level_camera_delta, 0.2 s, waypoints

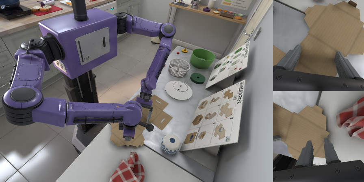R 10 669 358, -3 100 8, -4 8 -100, 29. L 75 727 493, -18 74 -65, -96 0 28, 85. Base. Camera 747, 6 71 70, 100 -8 0

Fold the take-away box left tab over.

R527502497504461500500 L500503500500500500501 B500500500
